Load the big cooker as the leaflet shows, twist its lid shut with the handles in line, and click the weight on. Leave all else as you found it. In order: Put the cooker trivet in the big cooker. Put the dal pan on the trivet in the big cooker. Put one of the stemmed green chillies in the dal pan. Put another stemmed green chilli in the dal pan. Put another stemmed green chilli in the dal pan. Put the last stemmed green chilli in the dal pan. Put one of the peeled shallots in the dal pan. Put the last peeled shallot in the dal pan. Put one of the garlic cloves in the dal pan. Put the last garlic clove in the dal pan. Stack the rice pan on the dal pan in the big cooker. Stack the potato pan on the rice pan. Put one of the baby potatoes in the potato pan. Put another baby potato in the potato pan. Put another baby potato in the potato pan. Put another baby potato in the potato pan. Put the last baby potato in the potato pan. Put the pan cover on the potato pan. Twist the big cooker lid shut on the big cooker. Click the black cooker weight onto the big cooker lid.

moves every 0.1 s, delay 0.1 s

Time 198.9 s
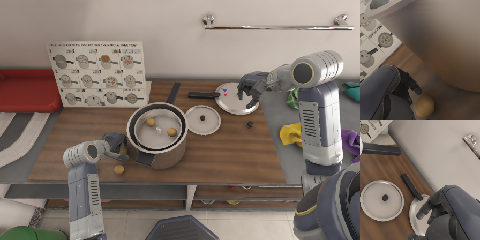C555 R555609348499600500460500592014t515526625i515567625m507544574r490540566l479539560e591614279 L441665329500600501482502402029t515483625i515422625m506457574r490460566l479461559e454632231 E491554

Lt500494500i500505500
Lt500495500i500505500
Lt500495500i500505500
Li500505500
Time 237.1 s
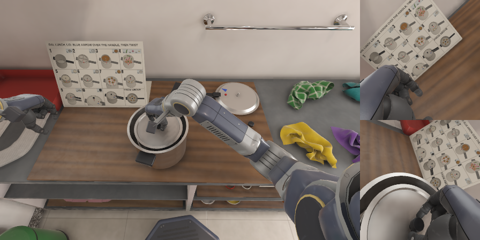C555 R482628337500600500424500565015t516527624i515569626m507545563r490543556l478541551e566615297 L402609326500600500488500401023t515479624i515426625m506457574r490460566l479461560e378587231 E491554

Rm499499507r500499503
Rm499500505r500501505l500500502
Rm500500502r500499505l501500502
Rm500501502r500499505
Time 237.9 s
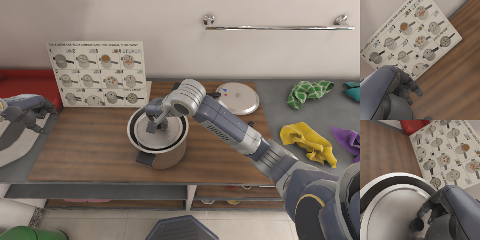C555 R482628337500600500424500565019t515523624i515571626m506544574r490540566l479539559e566615297 L402609326500600500488500401023t515479624i515426625m506457574r490460566l479461560e378587231 E491554

R501484499
R505473500500501500500
R511464501500503500500
R523467502500507500500
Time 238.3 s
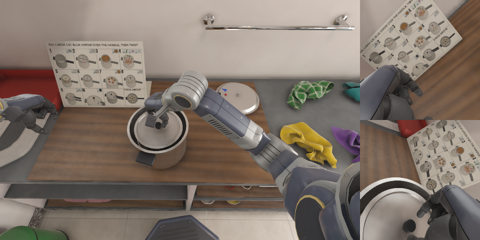C555 R483619337500600500425500566019t515523624i515571626m506544574r490540566l478539559e565612301 L402609326500600500488500401023t515479624i515426625m506457574r490460566l479461560e378587231 E491554

R539480505500513500500
R550491506500517500500e522505487
R553496506500518500500e523507483
R553498507500518500500e521507481
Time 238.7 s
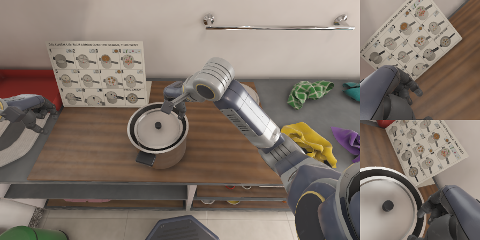C555 R502611340499600500443499582019t515523624i515571626m506544574r490540566l478539559e573612298 L402609326500600500488500401023t515479624i515426625m506457574r490460566l479461560e378587231 E492554

R553498507500518500500
R553497507500518499500
R552497507499518499500
R552497507500518500500
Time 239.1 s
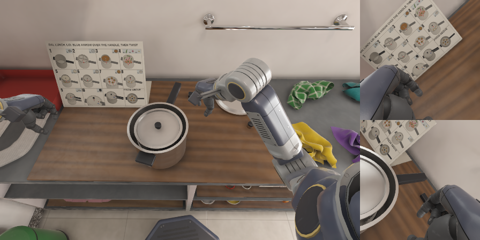C555 R522611343500600500464499593019t515523624i515571626m506544574r490540566l478539559e579614291 L402609326500600500488500401023t515479624i515426625m506457574r490460566l479461560e378587231 E491554

R552497507500518500500
R552498507500518499500e514500486
R552498507500518499500
R552497507500518500500
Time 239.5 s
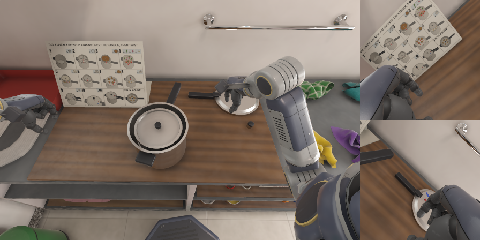C555 R545610346500600500490500600019t515523624i515571626m506544574r490540566l478539559e584616284 L402609326500600500488500401023t515479624i515426625m506457574r490460566l479461560e378587231 E492554

R551497507500517500500
R545498506500515499500
R537498505500513499500
R525498503500509500500
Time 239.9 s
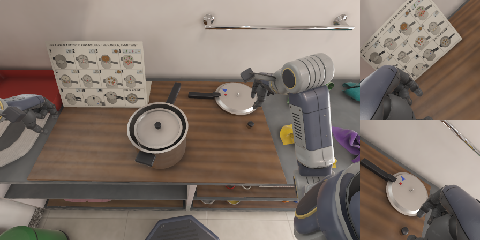C555 R565609349500600500515500599019t515523624i515571626m506544574r490540566l478539559e588616280 L402609326500600500488500401023t515479624i515426625m506457574r490460566l479461560e378587231 E491554

R512499500
hold
R500500499500500499500
hold
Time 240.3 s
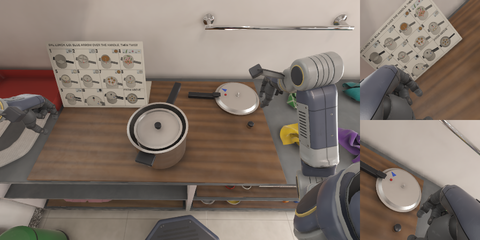C555 R570609350499600500520500598019t515523624i515571626m506544574r490540566l478539559e589616279 L402609326500600500488500401023t515479624i515426625m506457574r490460566l479461560e378587231 E491554

hold
R500499499
Re503498500 B500500499
B500500492
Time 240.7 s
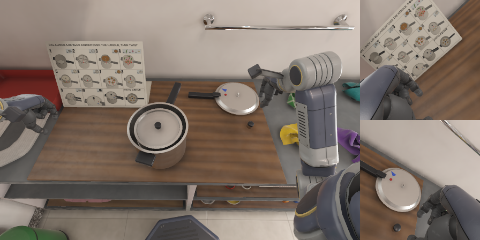C555 R570609350500600500520500598019t515523624i515571626m506544574r490540566l478539559e589616279 L402609326500600500488500401023t515479624i515426625m506457574r490460566l479461560e378587231 E491554

B500500479
B500500464
B500500451
B500500441
